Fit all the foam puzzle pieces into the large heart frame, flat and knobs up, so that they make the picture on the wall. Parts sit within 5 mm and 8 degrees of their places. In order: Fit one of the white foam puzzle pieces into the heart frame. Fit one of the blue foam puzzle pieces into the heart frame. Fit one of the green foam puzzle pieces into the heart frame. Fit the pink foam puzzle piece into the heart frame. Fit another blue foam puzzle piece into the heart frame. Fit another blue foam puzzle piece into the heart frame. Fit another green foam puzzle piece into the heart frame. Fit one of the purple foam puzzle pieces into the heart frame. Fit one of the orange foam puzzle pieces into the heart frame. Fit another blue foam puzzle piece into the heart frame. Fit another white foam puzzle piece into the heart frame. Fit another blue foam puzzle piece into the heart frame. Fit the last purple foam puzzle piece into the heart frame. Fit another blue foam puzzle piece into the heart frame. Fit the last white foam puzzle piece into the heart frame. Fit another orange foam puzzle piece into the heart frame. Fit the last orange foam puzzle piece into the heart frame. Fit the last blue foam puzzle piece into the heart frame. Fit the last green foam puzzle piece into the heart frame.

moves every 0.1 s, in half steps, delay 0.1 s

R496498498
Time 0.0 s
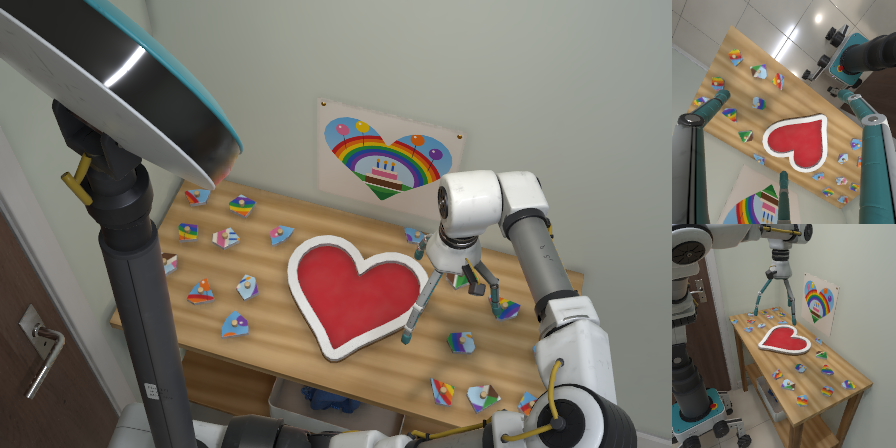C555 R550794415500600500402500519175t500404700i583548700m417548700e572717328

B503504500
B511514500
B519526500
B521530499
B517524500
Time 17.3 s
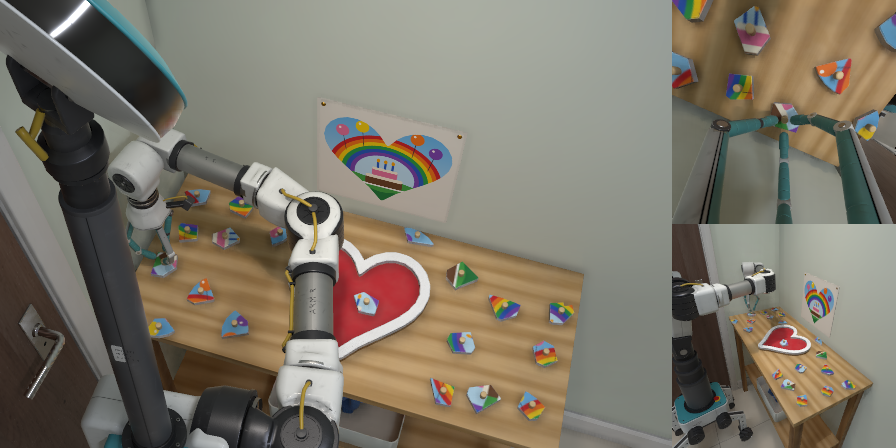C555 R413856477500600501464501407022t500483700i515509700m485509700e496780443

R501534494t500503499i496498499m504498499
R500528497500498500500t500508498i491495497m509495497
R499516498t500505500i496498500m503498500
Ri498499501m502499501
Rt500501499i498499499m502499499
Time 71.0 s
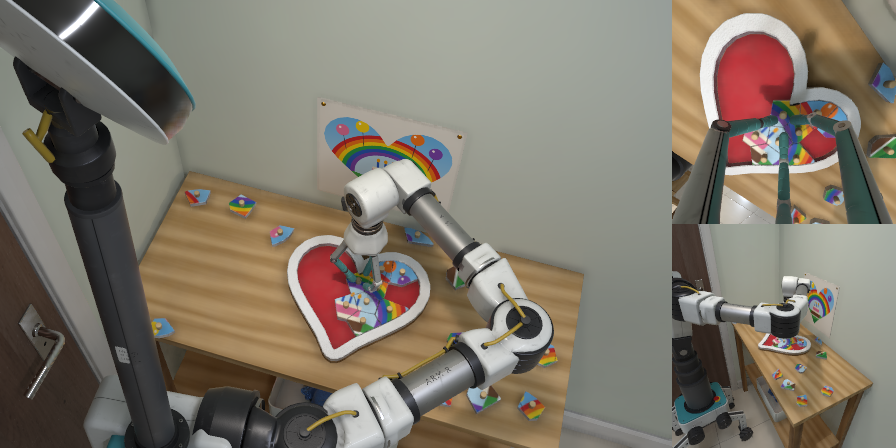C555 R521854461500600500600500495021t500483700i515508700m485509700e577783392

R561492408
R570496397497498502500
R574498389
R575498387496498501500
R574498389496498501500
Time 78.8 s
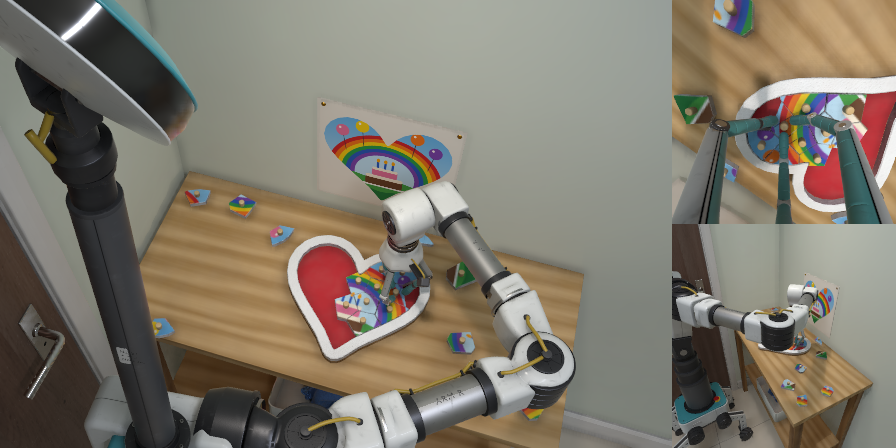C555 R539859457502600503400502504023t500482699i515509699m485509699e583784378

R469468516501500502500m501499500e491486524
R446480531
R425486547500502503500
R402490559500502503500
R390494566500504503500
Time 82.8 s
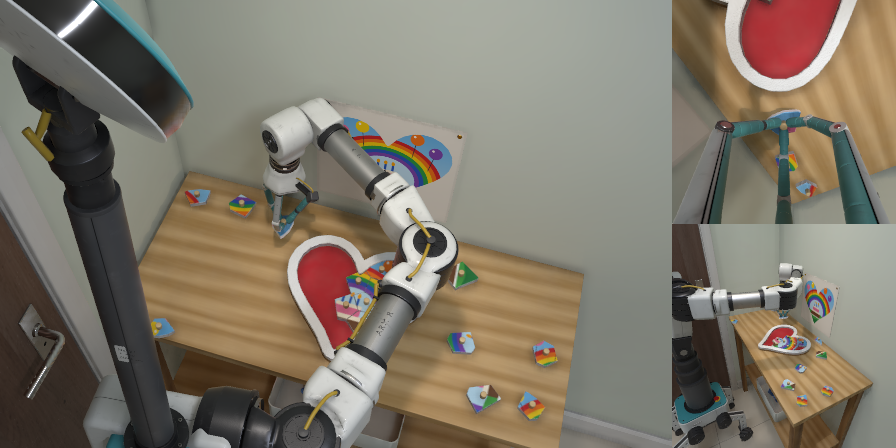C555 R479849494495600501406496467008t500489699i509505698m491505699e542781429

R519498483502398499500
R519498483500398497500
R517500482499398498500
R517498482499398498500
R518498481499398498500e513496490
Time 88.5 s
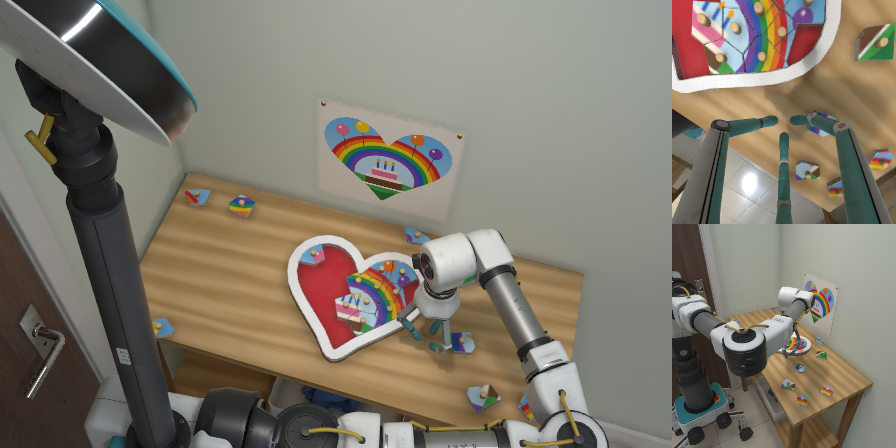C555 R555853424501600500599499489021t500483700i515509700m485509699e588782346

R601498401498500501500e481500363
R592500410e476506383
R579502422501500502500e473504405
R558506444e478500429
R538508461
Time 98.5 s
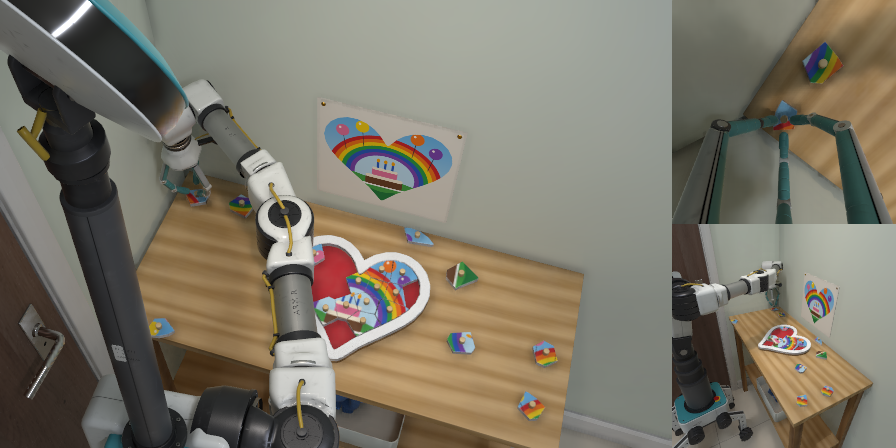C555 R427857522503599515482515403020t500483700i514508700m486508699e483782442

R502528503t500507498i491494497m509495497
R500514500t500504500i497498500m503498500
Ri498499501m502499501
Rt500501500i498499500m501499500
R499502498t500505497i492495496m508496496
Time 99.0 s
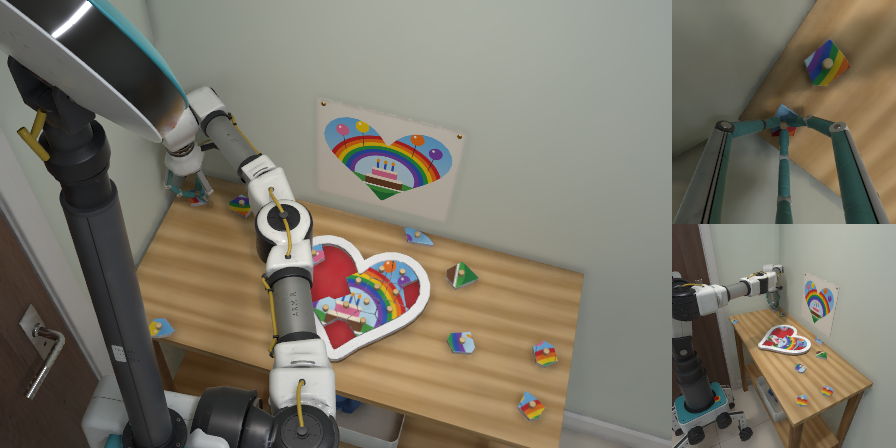C555 R428862523503599515482515403010t500488700i509505699m491506699e482785442

Rt500507496i490494495m510494495
R498496497t500507497
R498476497
R501456494m508495497
R513440488500492500500
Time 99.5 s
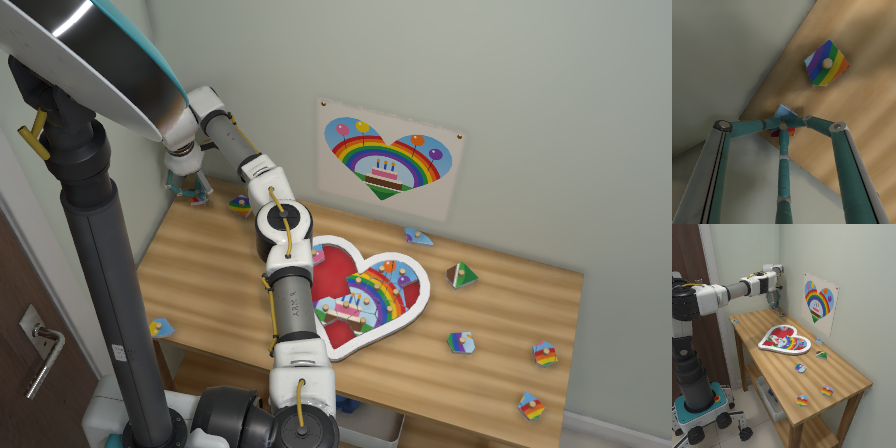C555 R427860523503599515482515403008t500488698i508504698m492505698e482785442

R529440475500480500500
R554450456498462501500
R577466436497448500500
R599480419497434500500
R614490408497424500500
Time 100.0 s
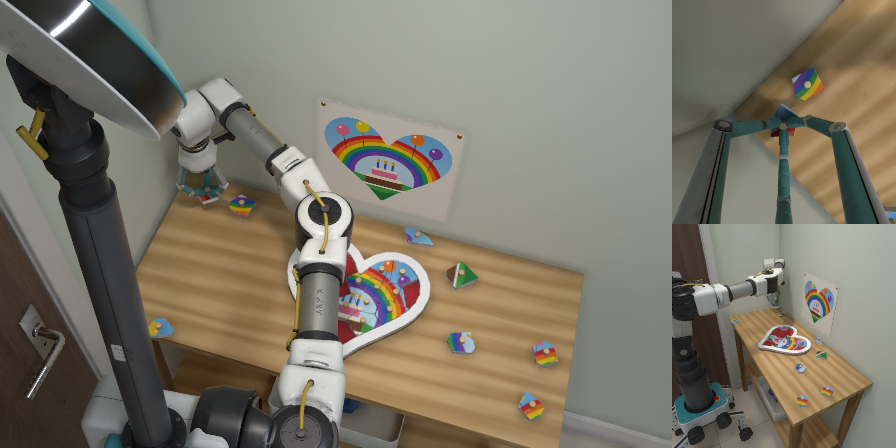C555 R437850514500599515505515401008t500488698i508505698m492505698e500780442

R620496404496418498500
R622498402496416498500
R621498401495414496500
R619500402495414496500
R619500402495414496500
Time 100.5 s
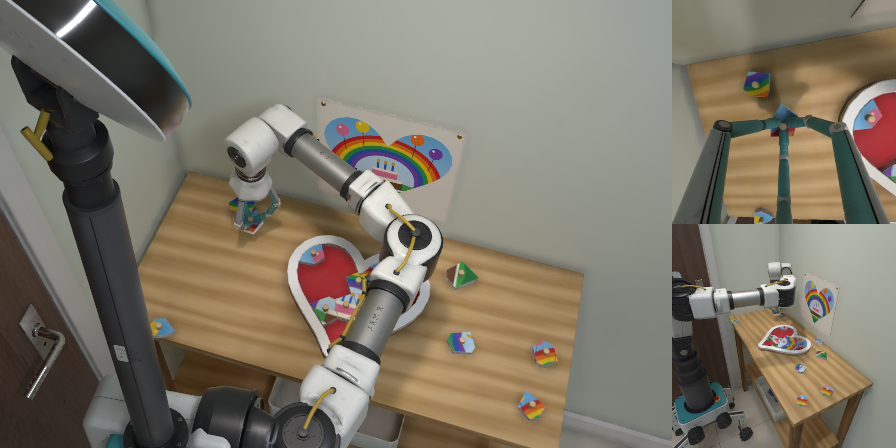C555 R463849493492599512562514423008t500488698i508505698m492505698e536781432

R616500404496416498500
R607500413496424498500
R591502425496436498500
R566506445496452498500
R542508463498468497500
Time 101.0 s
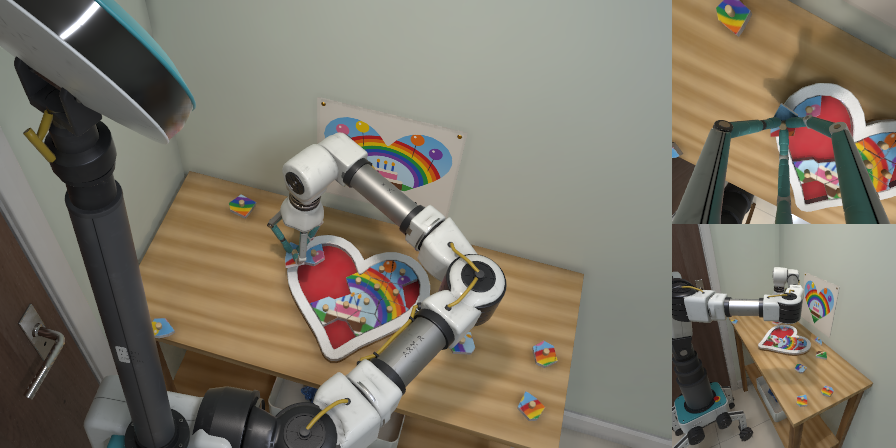C555 R487850474489599505594512469008t500488698i508505698m492505698e561784414

R520510480499482498500
R506510491499492498500
R500508497
hold
hold
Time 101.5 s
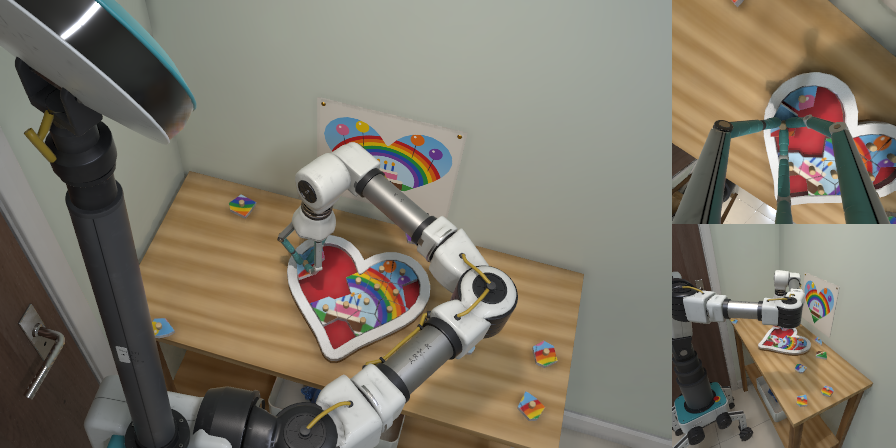C555 R491852470490599503597511480008t500488698i508505698m492505698e565785409

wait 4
R494496499
hold
hold
R499498498
hold
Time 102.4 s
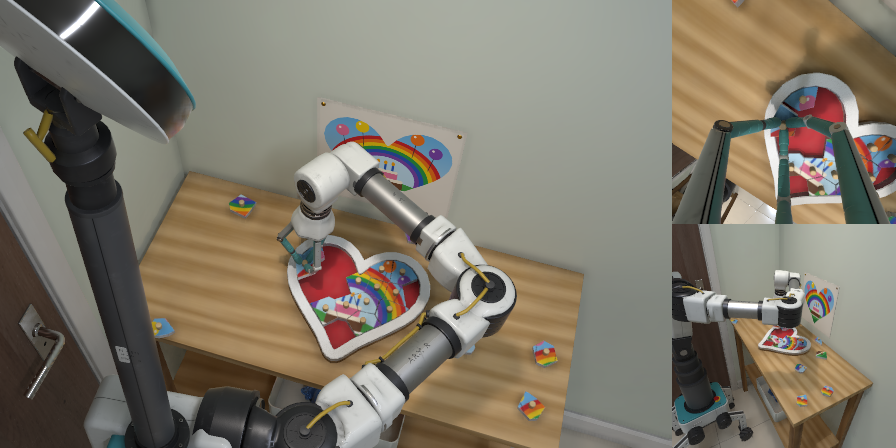C555 R491852470490599502597511480008t500488698i508505698m492505698e565785410

hold
R502508499500496500500
R503518498500492500500
R503526498500492500500
R502528499
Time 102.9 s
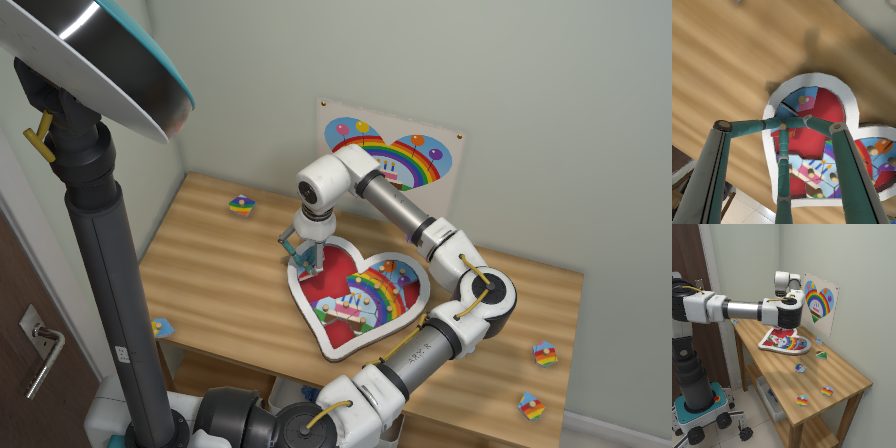C555 R492854470489599502598511483008t500488698i508505698m492505698e565786409

R499524498
R497520500t500504499i494495497m507496497
R497512500t500501500i498498499m502499499
R496506498t500499500i500501500m499500500
Ri501501500m499501500
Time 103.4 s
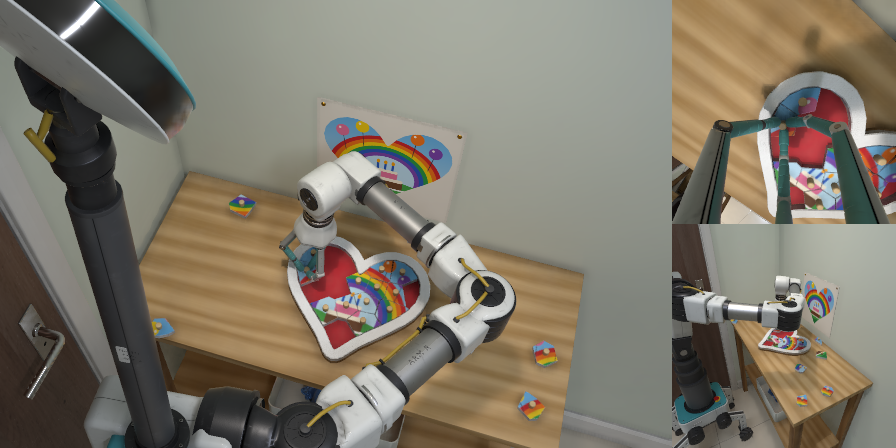C555 R492859470489599502598511484009t500487698i509505698m491505698e565789409

R498496497t500498500i502501500m498501500
R499494498
Rt500499500
Rt500499500i503502500m497502500
Rt500499501i504502501m497502501
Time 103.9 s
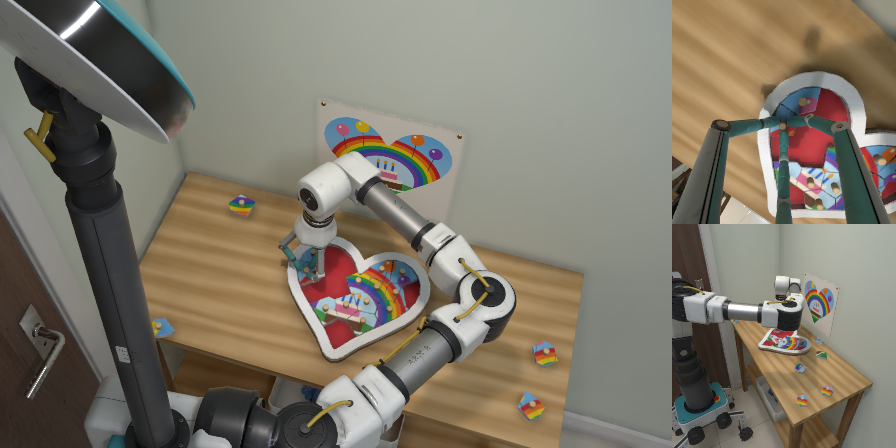C555 R492859470489599502598511484014t500485698i511506698m489506698e565789409

Rt500498501i503502501m497502501
R497496500t500495501i504503501m496503501
R499482498e503488498
R499468498t500501500i500500501m500500501
R490464507502500499500i499499500m501499500
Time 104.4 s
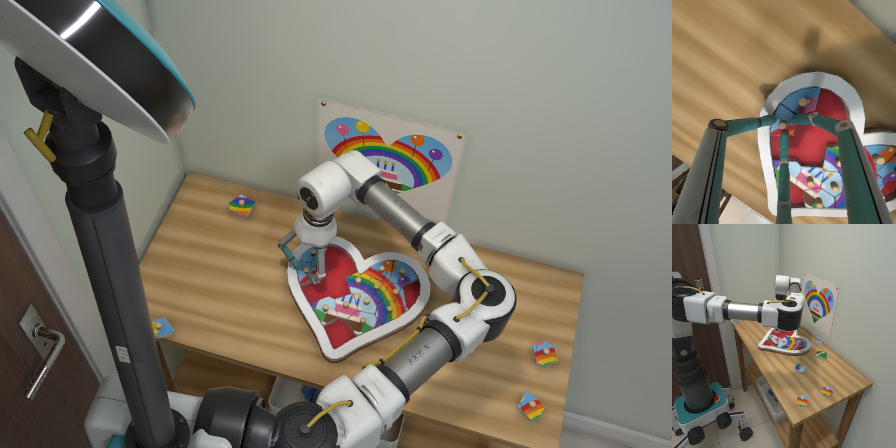C555 R492858470489599502598511484026t500480700i516510700m483510699e565788409

R476470521502500496500t500502500
R454480542504500492500
R436486561504502489500
R419492579508502487500
R409496589509502486500
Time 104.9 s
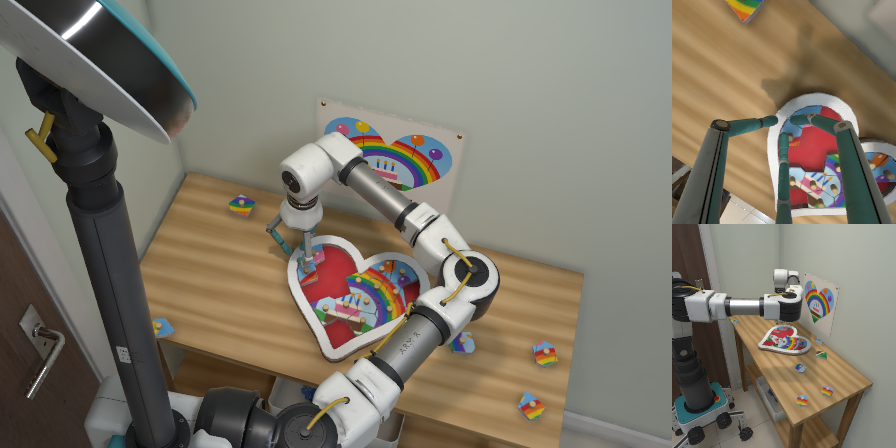C555 R485853479494600504598507483022t500483699i515509699m485509699e558784416

R403498594509502486500
R401496595509504486500
R401496595511504484500
R403498594512502486500
R411500585510502487500
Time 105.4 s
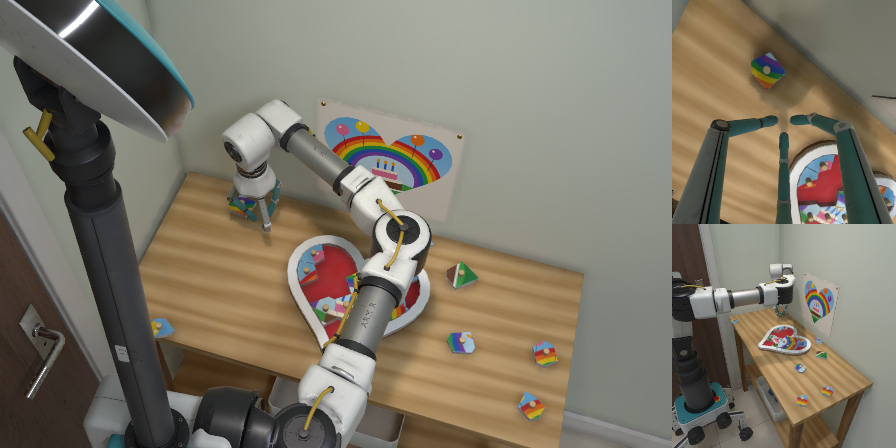C555 R465852500505599509598496481022t500483699i515509699m485509699e532781434

R426504574510502490500
R446506554508500491500
R465510537508500494500
R482510519505500496500
R493512508
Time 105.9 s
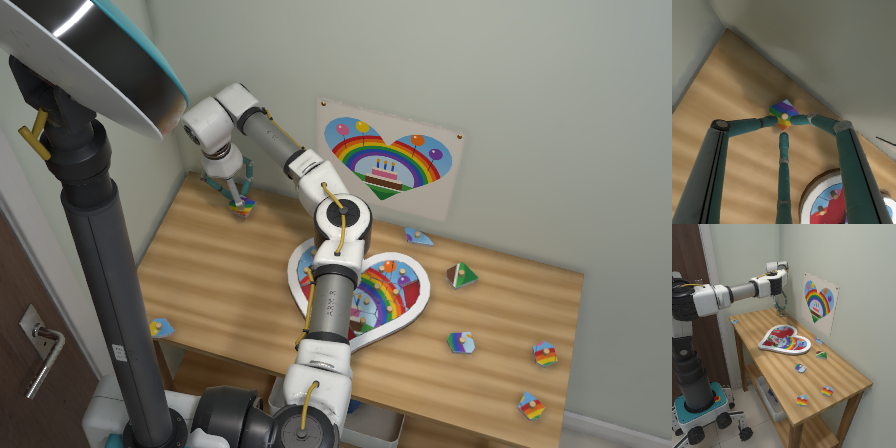C555 R452854515512598514598490480022t500483699i515509699m485509699e508780441

hold
hold
hold
R502514503
R508528507t500505498i494497498m506497498
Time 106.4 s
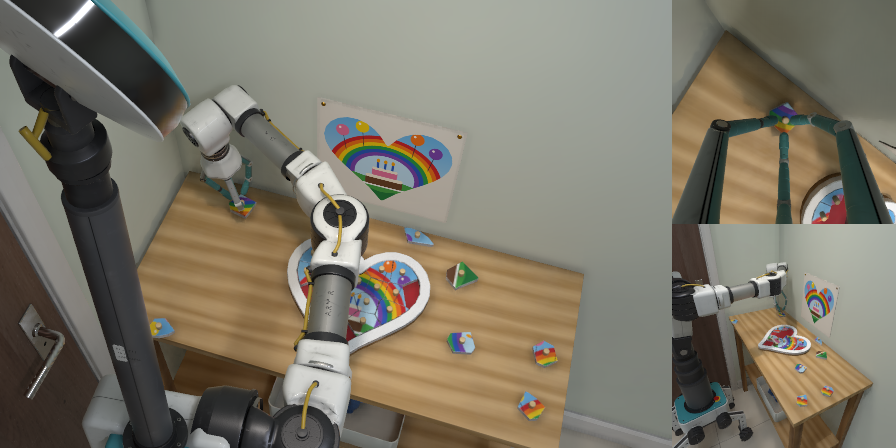C555 R452856515513598515598490480022t500483699i515509699m485509699e506781442

R509536506t500502500i498499500m502499500
R505528504t500501500i499499500m501499500
R500516500t500504499i495497498m505497498
Rt500503500i497498500m503498500
Rt500503501i498499501m502499501
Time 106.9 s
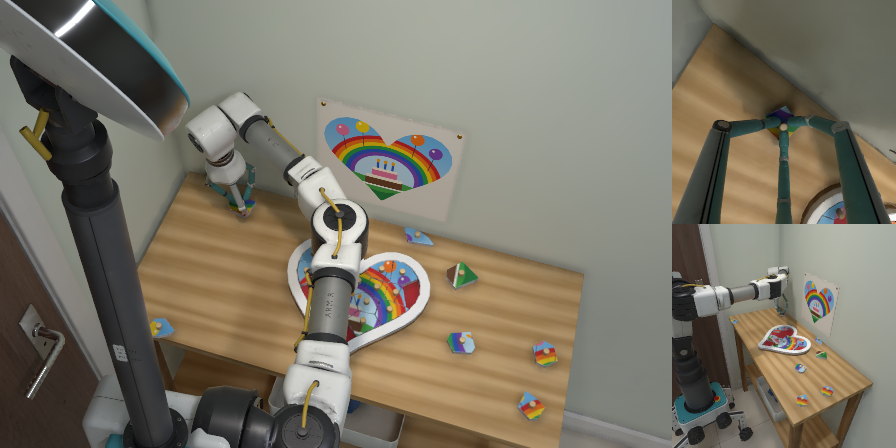C555 R453862517513598515598490480010t500488698i510506698m490506698e506784442

Rt500499500i500500501m500500501
Rt500503498i494497497m506497497
R499496498t500507497i490494495m510494495
R499478498i491495496m508495496
R499456496500502500500t500507498i491495497m509495497
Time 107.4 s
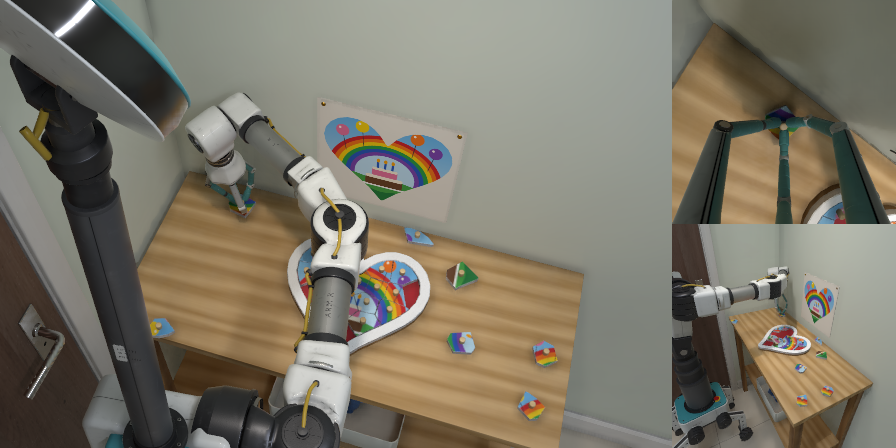C555 R453862517513598515598490480008t500489698i509505698m491505698e506784442

R506440488500510500500
R515440476500524500500
R530452460500546500500
R540464444498564501500
R551480428498582501500
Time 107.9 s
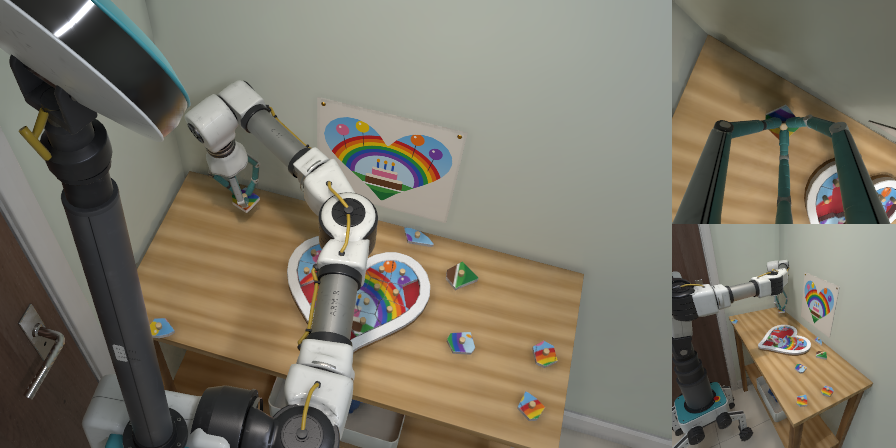C555 R457851512515598513592491463008t500489698i509505698m491505698e510778441

R561490418498594501500
R565496413498600501500
R568498411498602504500
R568498411498602504500
R569498412500604503500
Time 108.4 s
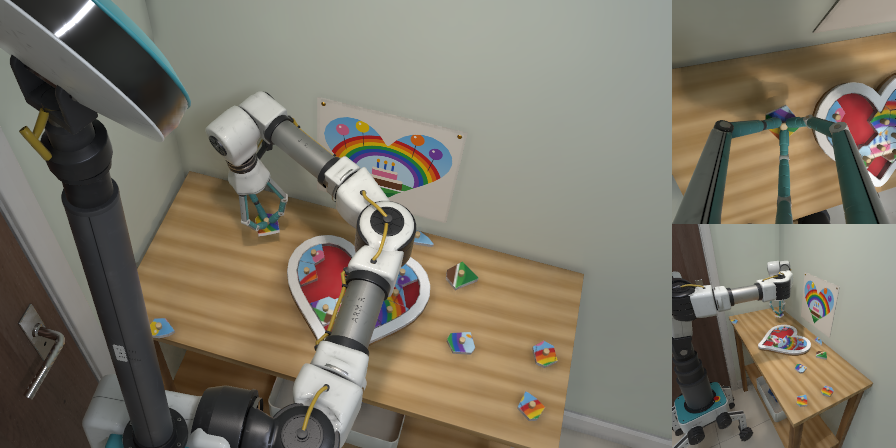C555 R471849493517599501546493411008t500489698i509505698m491505698e526778437

R568498411498604501500
R568498411498604501500e590512449
R568498411500602503500
R568498411500600503500
R561502418501592502500
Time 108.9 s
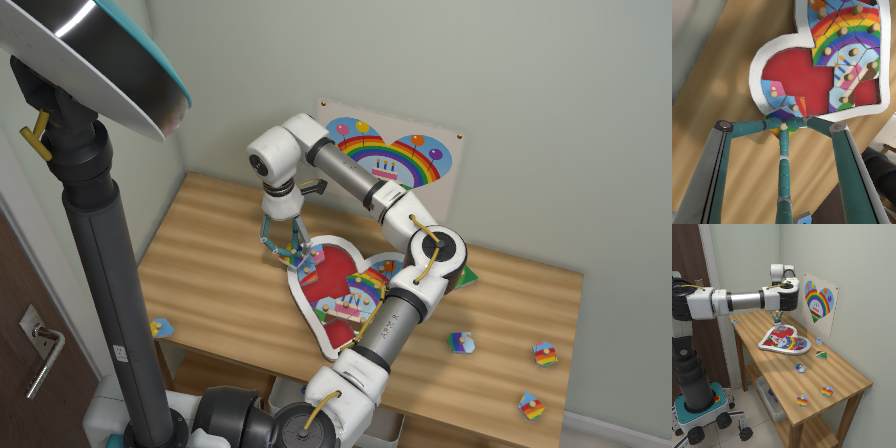C555 R486849473510599490470494405008t500489698i509505698m491505698e546781426

R552504430498580501500
R538504448500560500500
R525506463497540500500
R511508482499522498500
R502510493
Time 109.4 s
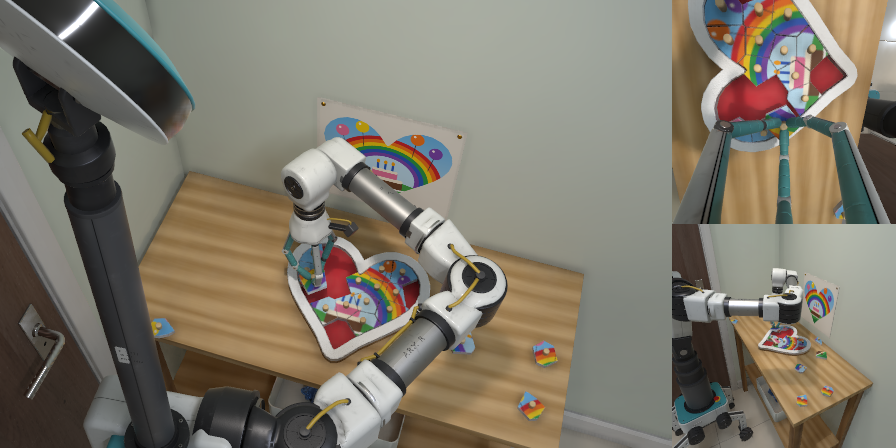C555 R495851460503599487428494431008t500489698i509505698m491505698e561784413

hold
hold
hold
R499510496500496500500
R499520496500494500500
R499528496
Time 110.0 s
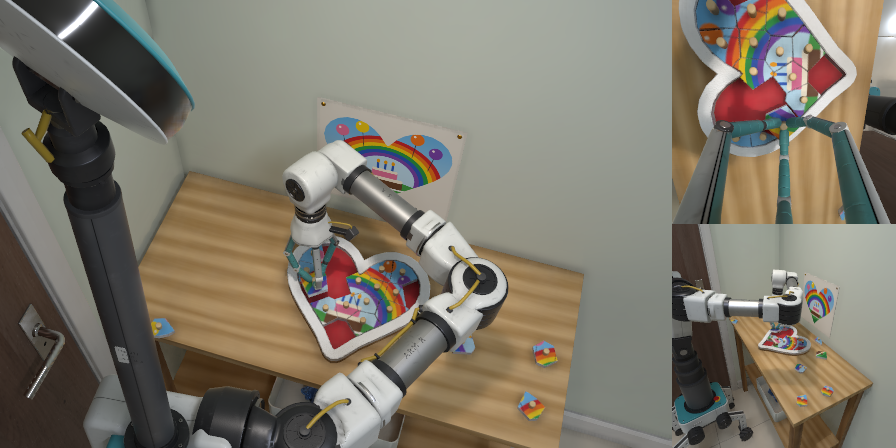C555 R496852460504599487426494433008t500489698i508505698m491505698e562785413

R499526496
R498524497
R499520498t500505499i494496498m506495498
R499512498t500502499i498499499m502498499
R499506498t500499500i501500500m500501500
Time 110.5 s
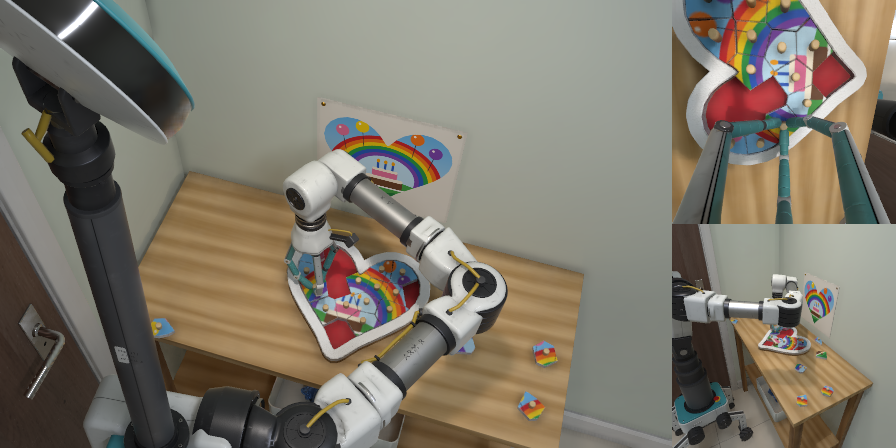C555 R496858459504599487428494431008t500489698i509505698m491505698e562788412

Rt500499500i501501500m499501500
R496496498t500498500i501501500m498501500
Rt500498500i502501500
hold
R499496498t500499500i503502500m497501500
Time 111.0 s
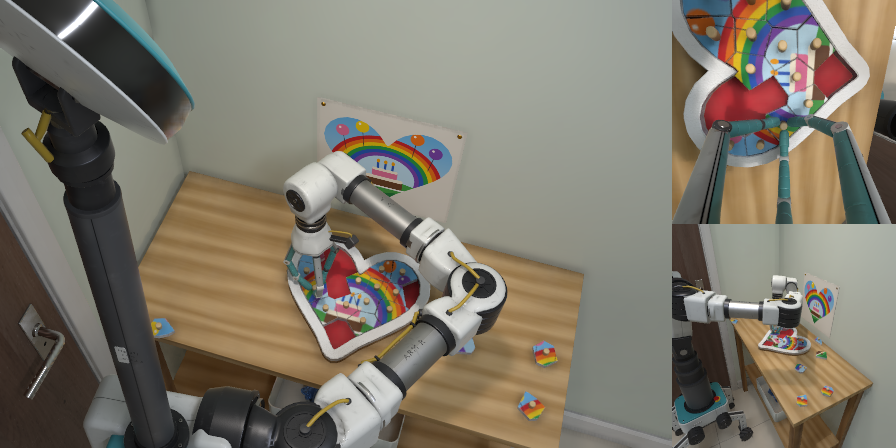C555 R496859459504599487428494431013t500486698i511506699m489507699e562788412

Rt500498501i503502501m497502501
Rt500498501
R497494500t500495501i504502501m496502501
R497482500m496502500
R494468502t500500501i500499500m499500500
R480464497t500502500i499499500m501499500
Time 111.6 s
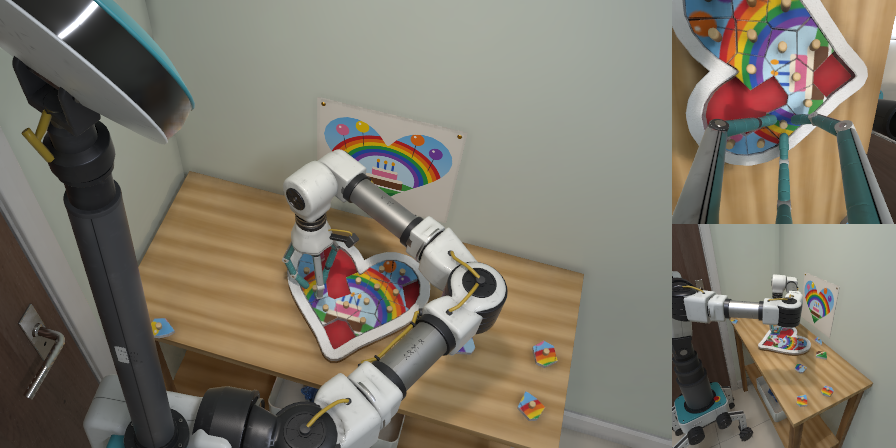C555 R496857459504599487428494431026t500480700i517510700m483510700e562788412

R460470490503500500500m502499500
R429480479
R401488469504500502500e462494536
R377492463506500501500
R360496458507500502500
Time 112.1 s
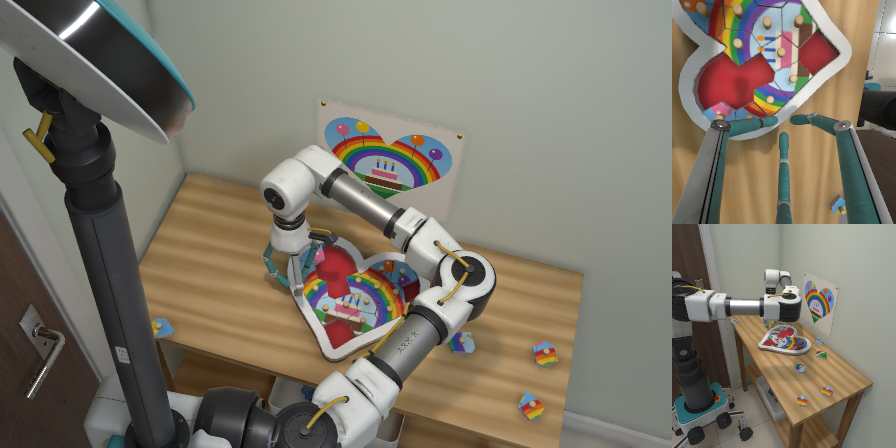C555 R483853456503599489428495431022t500483700i515509700m485509699e557786417

R350498455507500502500
R349498454507500502500
R348498452507500502500
R349498454508500504500
R349498454508500504500
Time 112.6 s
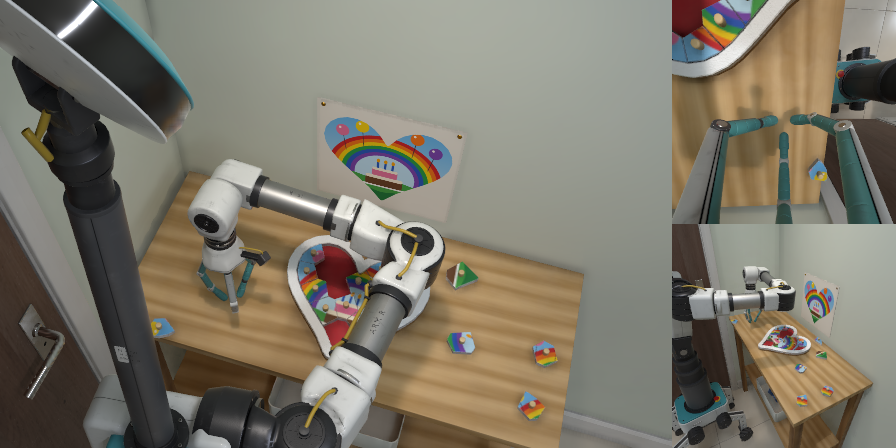C555 R450853447502600494428498431022t500483700i515509700m485509699e537785431

R352500454507500502500
R364502457507500502500
R382504464
R414508473504500502500
R441510482504500502500
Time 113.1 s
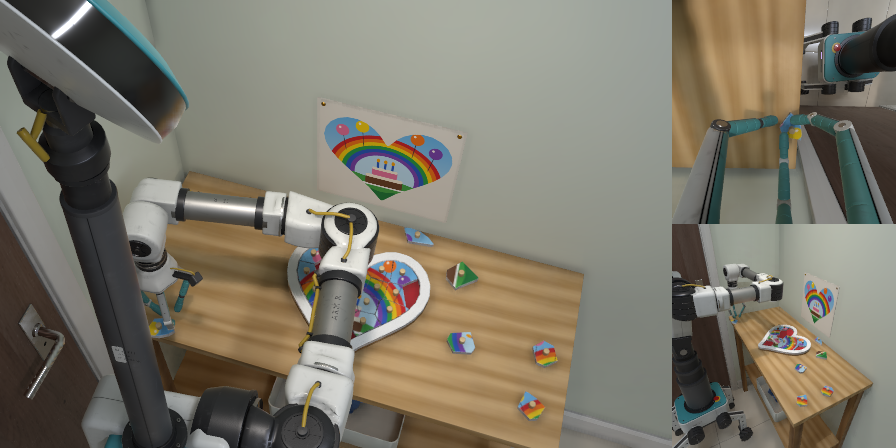C555 R421853439501600499428500431022t500483700i515509700m485509699e510785441

R470512490
R486510495
hold
R499502498
hold
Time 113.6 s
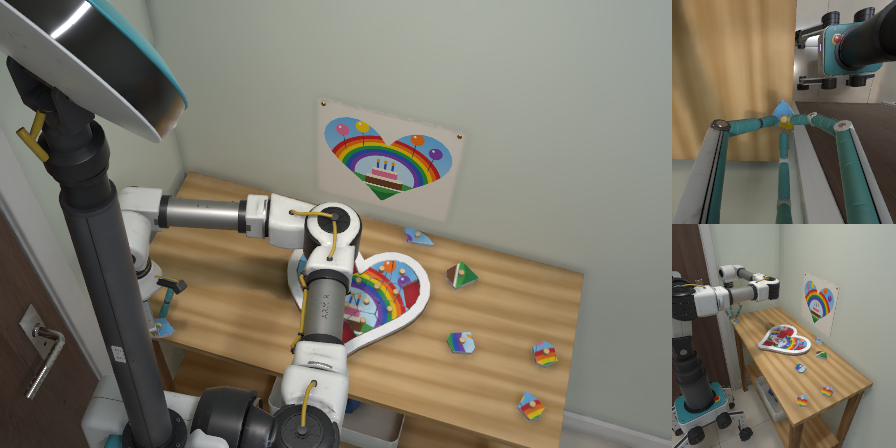C555 R415856438500600501428501431022t500483700i515509700m485509699e503786442

R499500498
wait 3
R500512497t500501500i499500500m501499500
R502526499t500503500i497499500m502499500
R502534499t500503499i496498499m504498499
R499528498t500507498i491494497m509495497
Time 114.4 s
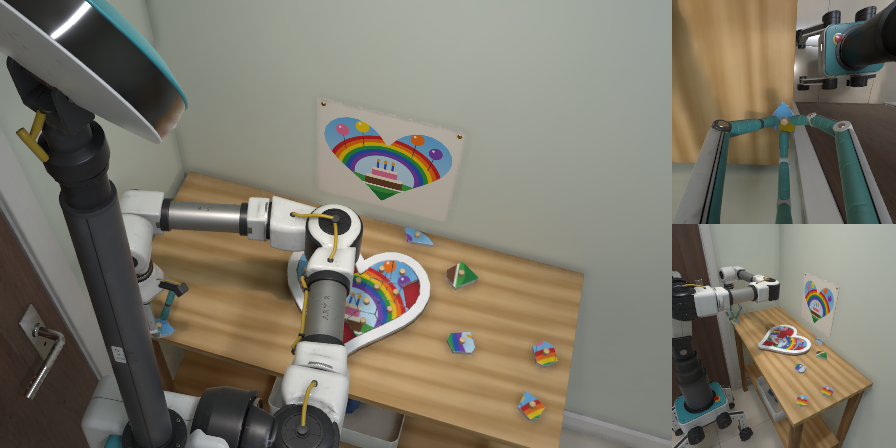C555 R416859438500600501428501431018t500485699i514508700m486508699e504788442

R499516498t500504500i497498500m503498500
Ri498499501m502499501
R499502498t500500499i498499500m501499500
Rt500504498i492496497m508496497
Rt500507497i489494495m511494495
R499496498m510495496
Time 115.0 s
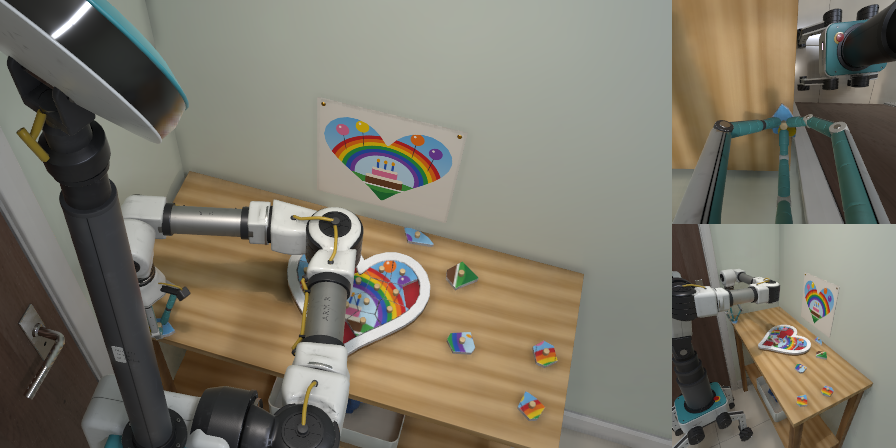C555 R416862438500600501428501431009t500488698i509505699m491505699e504790442

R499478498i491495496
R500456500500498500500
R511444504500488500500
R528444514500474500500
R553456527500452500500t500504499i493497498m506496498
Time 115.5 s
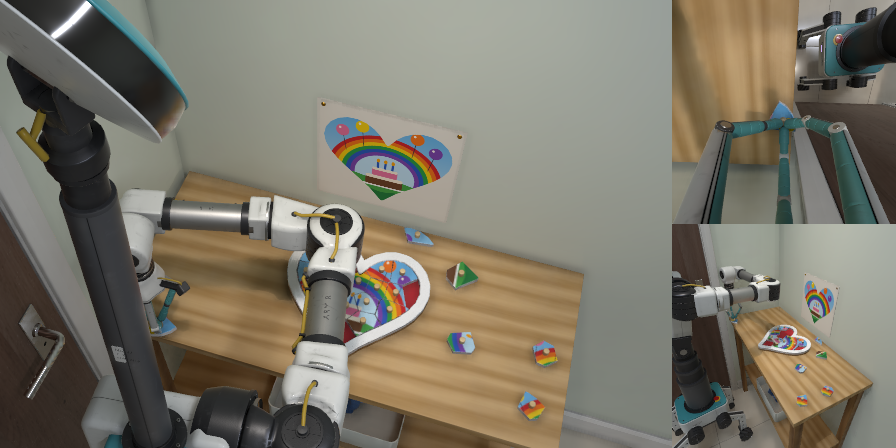C555 R416856438500600501429501429000t500493697i505502697m495503697e505787442

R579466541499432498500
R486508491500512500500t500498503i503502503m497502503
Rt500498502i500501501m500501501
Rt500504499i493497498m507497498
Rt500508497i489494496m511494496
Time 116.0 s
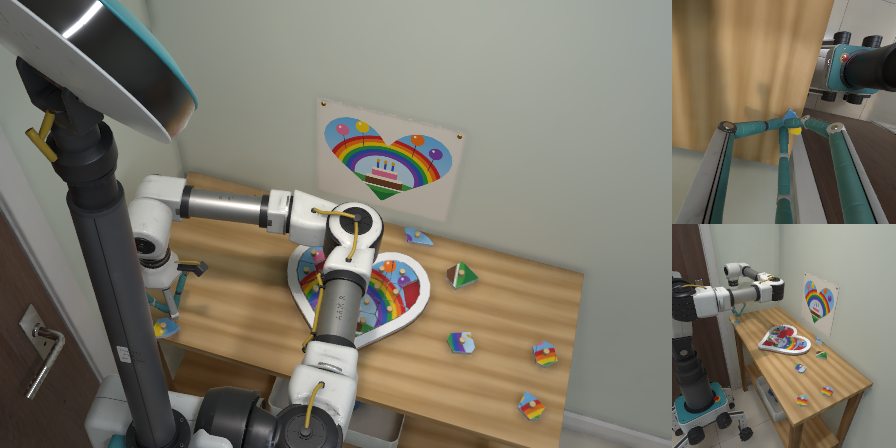C555 R421852440499600500439500421002t500491699i506503699m494503699e509785441

Rm510494496
R498500497t500493501i507504501m493504501
R486502491t500489501i511507501m490507501
R473508485
R467514483499500498500t500496501m495503501
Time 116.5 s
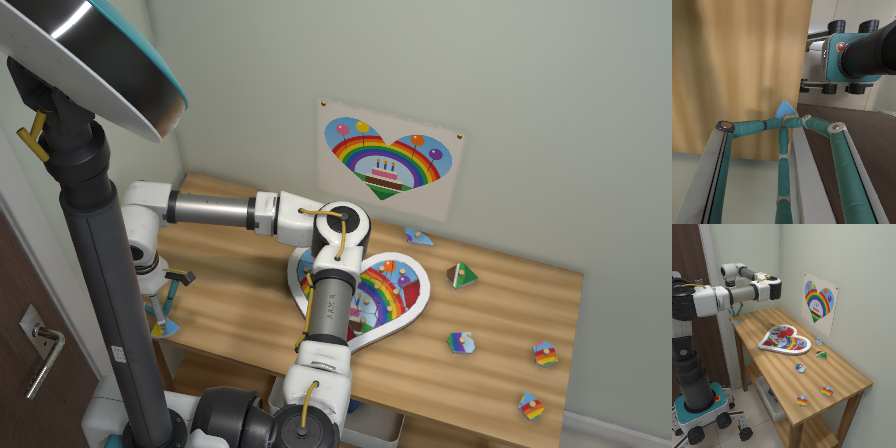C555 R418853439500600501434500425011t500487699i510505699m490505699e507785442

R471518485
R480516490m499500500
R491512494
hold
R499502498
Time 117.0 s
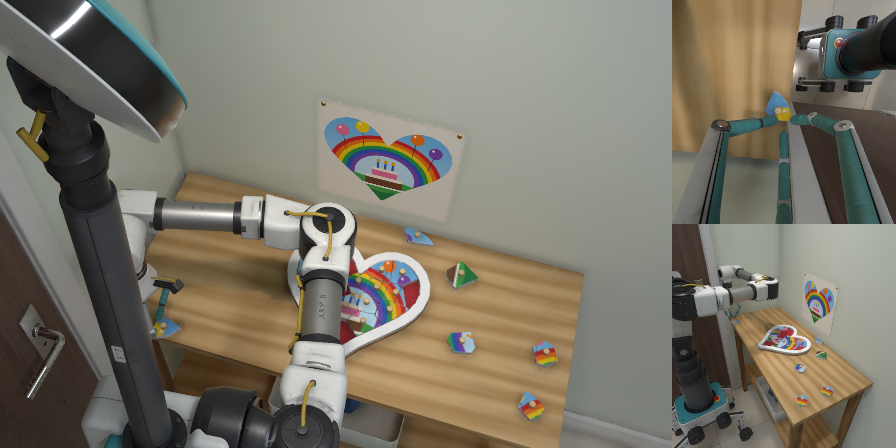C555 R413856436501600500434500425022t500483700i515509699m485509699e501787442

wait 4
R499500498
hold
hold
hold
R510492500
R521486504
R528482507
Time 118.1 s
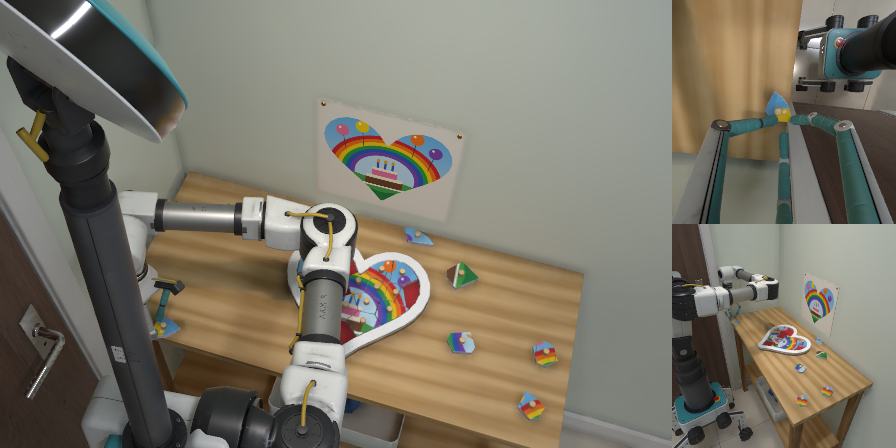C555 R414857436500600500434500425022t500483700i515509699m485509699e502787442

R525486506
R516496505500502500500
R506508501t500501500
R499522498i499499500m501500500
R496530498500500500500t500503500i498499500m502499500
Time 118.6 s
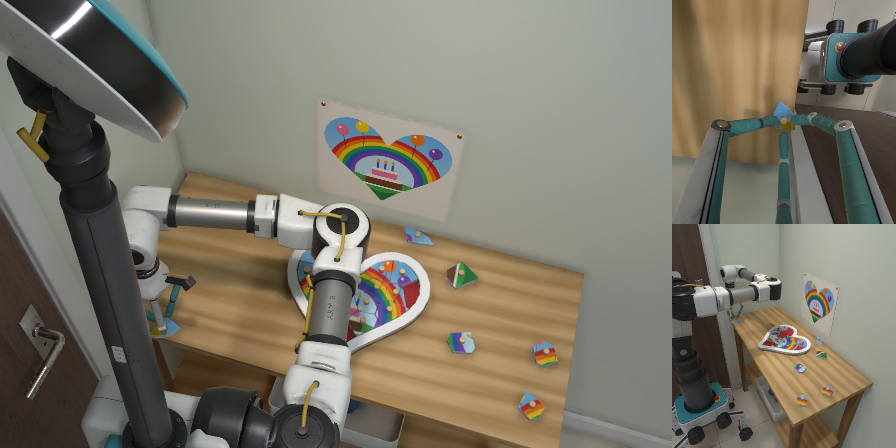C555 R419855438500600500434500425022t500483700i515509699m485509699e507787441

R496532498t500503499i497498499m503498499
R496528498t500507497i492495497m508495497
Rt500505500i497498500m503498500
R497506500t500502501i499499501m502499501
Rt500499500
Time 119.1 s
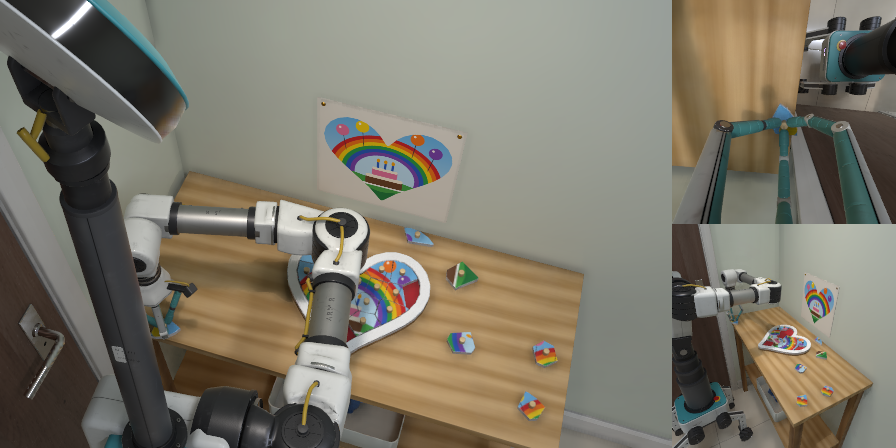C555 R418861438500600500434500425010t500489698i510506698m490506698e507790441

Rt500502498i493496497m507496497
R499500498t500506497i490495496m510495496
R499496498m509495496
R499478498t500507498i490495496m509495496
R500456500500498500500
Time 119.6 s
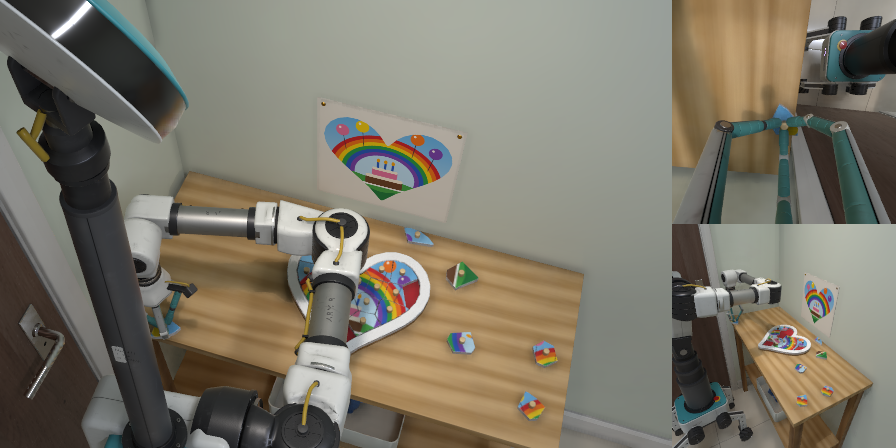C555 R418862438500600500434500425008t500490698i510505698m491505698e507790441

R512444506500488500500
R528444514500476500500
R553456527500456500500
R577466539500438500500
R599482550499422498500
